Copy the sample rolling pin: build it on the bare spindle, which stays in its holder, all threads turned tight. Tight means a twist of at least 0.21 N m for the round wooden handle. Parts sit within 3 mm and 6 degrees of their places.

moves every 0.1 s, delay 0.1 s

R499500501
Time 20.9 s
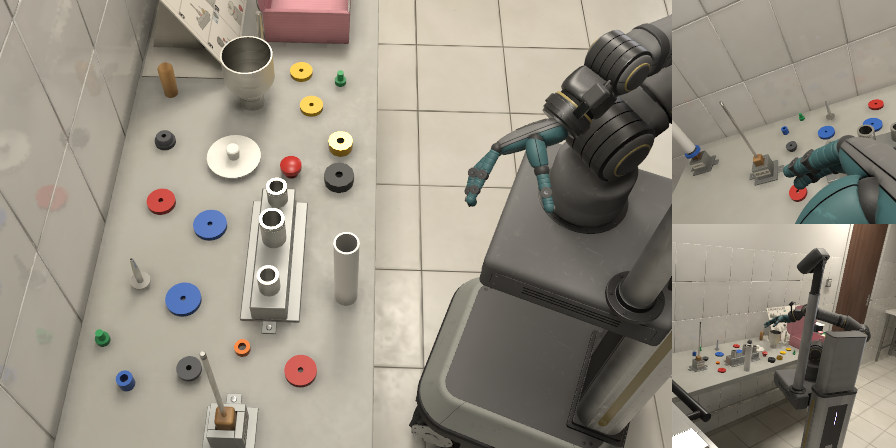C557 R558709393484547413409528531081t513490603i518589604m503590605e654701468

Rm500499500
Ri498500500m500484499
Ri496500500m500463488
Ri496500500m501453468
Ri497500500m502464463
Rm501483472
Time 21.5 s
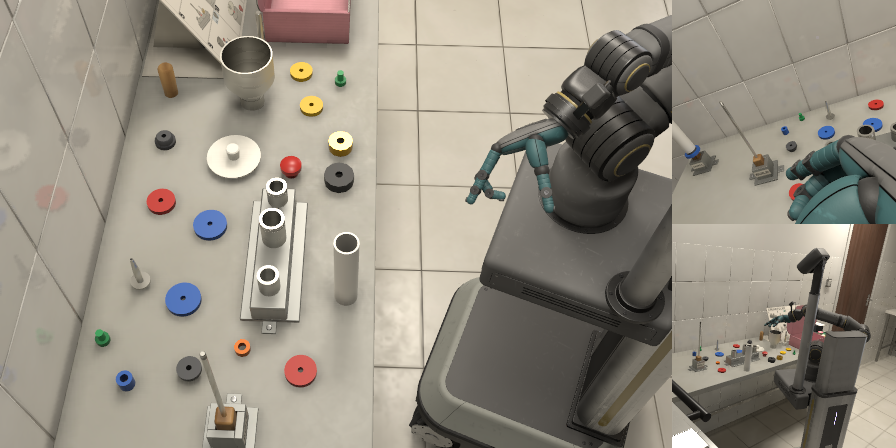C557 R558710393484547413409528531063t513490603i514589604m504541578e654701468

hold
Rm500498494
Rm500500496
R499497501
R499490501e500491500
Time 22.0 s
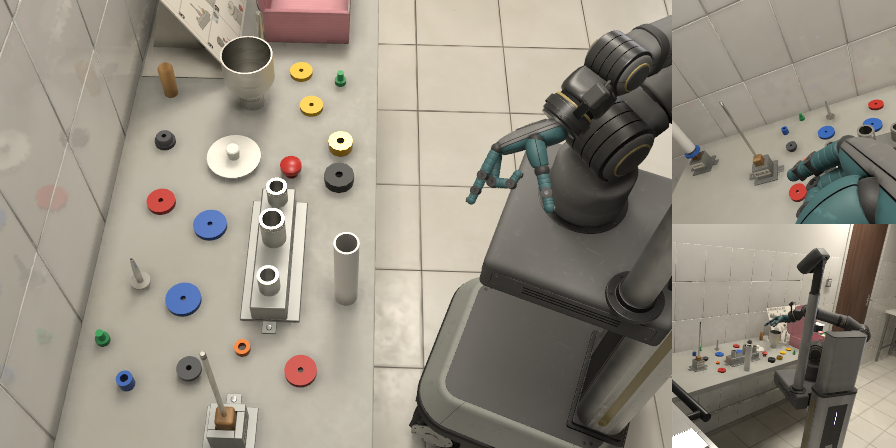C557 R559709393484547413409528531061t513489603i513589604m505537563e654701468

R499480501e500482500
R499472501e500474500
R499470501e500471500
R499472501e500471500
R499479501e500477501
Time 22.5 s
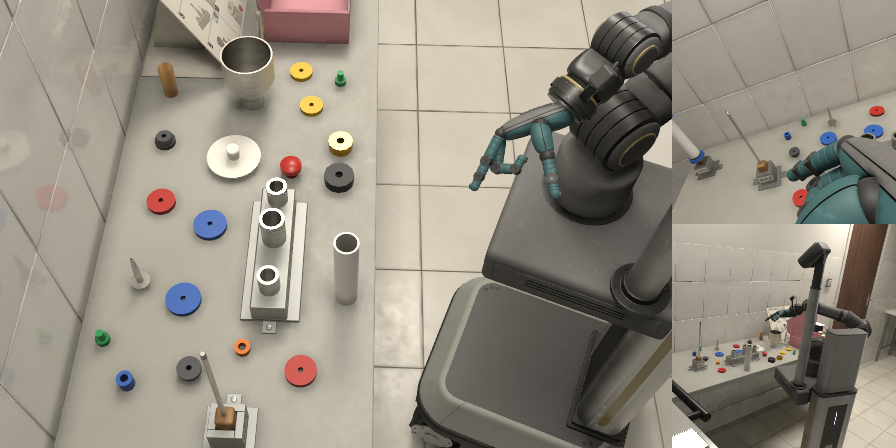C557 R558700393484547413409528531061t513489603i513589604m505537563e654692468

Re501486501
R499496501
hold
hold
hold
B505497505
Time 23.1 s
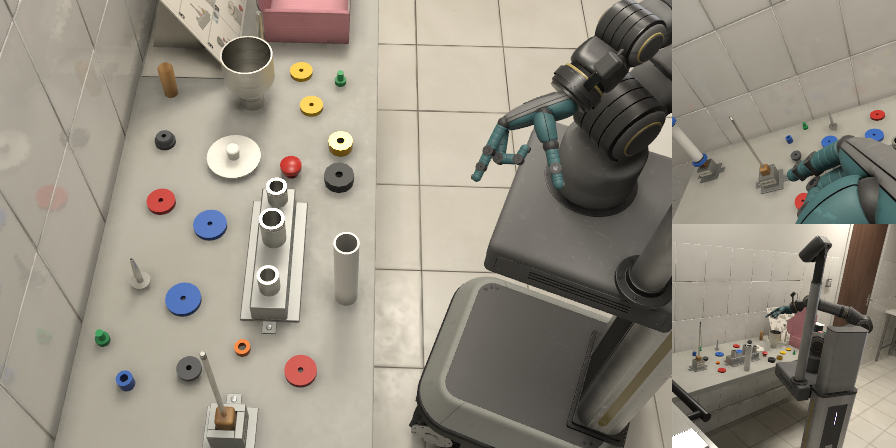C557 R558697393484547413409528531061t513489603i513589604m505537563e654688468

B515492515
B529486527
B540481538
B550477546
B556474553
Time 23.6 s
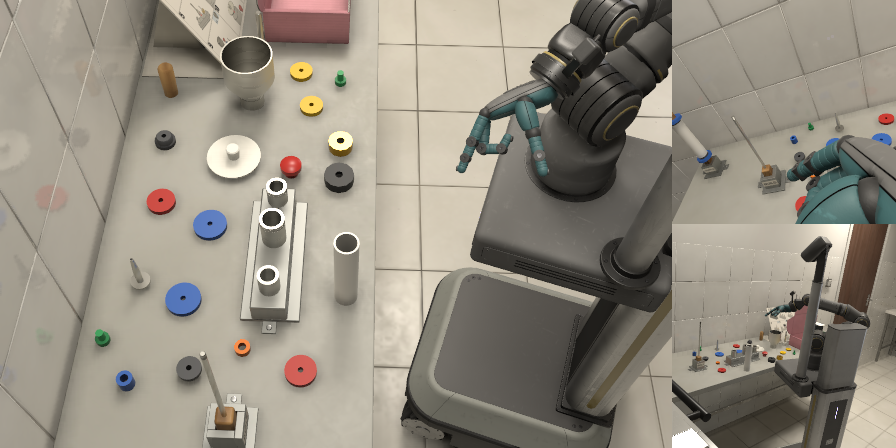C557 R552697399493547412407528522061t513489603i513589604m505537563e639688484

B560472557
B561472558
B559473555
B553476550
B545479543
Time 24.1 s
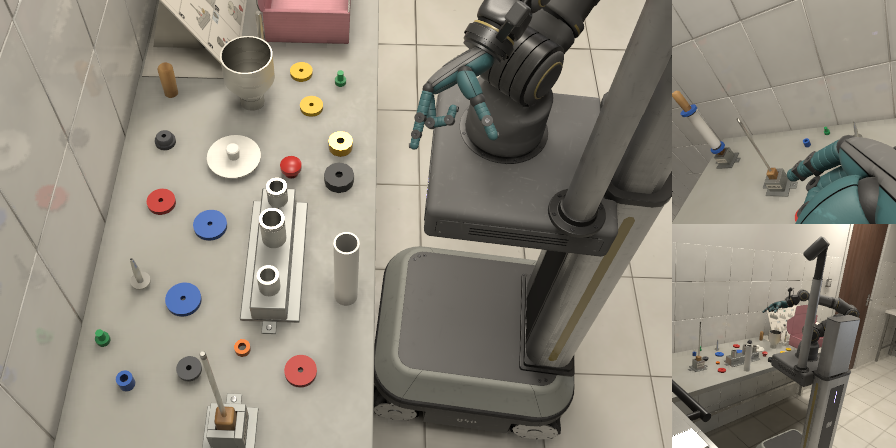C557 R537697410510547412404528504061t513489603i513589604m505537563e607688510

B535483534
B524488523
B511494511
hold
hold
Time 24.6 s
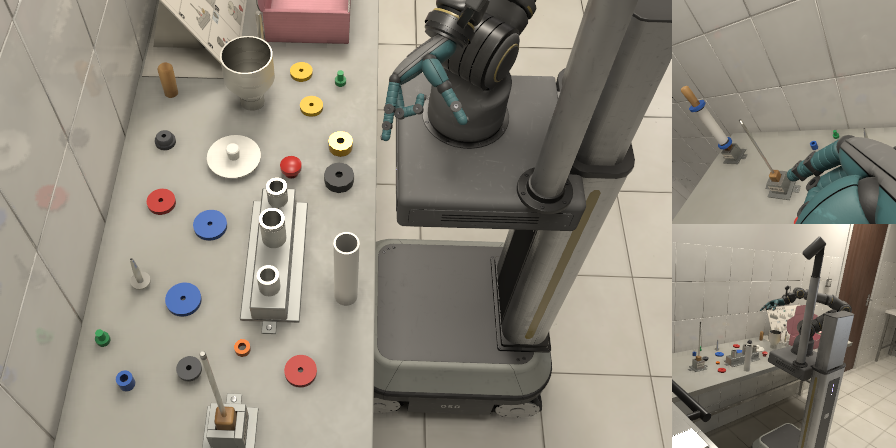C557 R532697413517547413404528497061t513489603i513589604m505537563e594688517

hold
hold
hold
R498500499
R495500496
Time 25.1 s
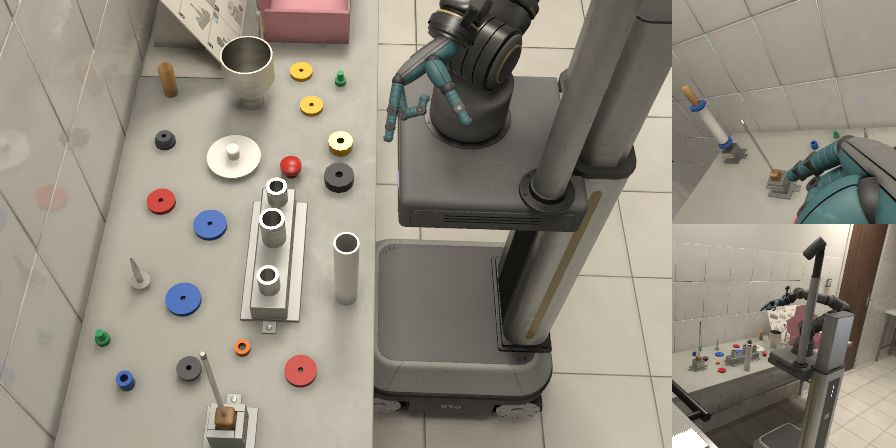C557 R532697412517547413404528497061t513489603i513589604m505537563e594688517

R489500491499500501500e499488489
R482501485499500502500e498481482
R474503480499501502500e496475474
R465505476498502503500e491469467
R454508475498504504500e486465460
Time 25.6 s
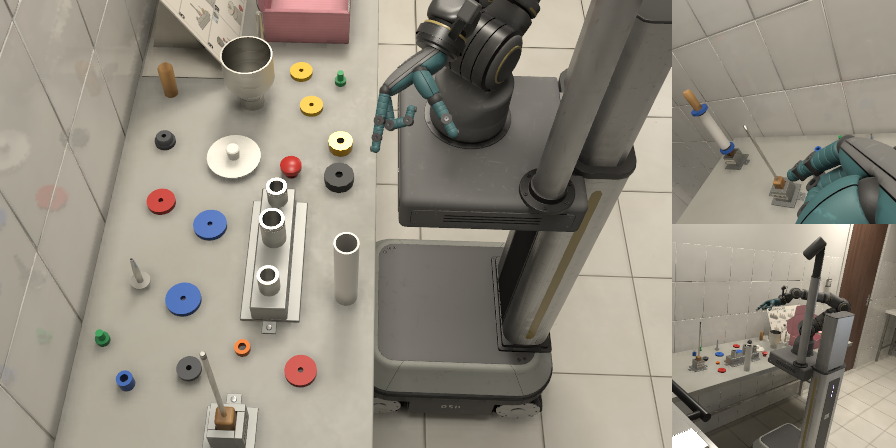C557 R523698405515546413403526497061t513489603i513589604m505537563e593681510

R442513475497507505500e479462454
R431519479498510505500e471462450
R421527486499514506500e463465447
R413535496501518506500e455469446
R407545508504521506500e448475448
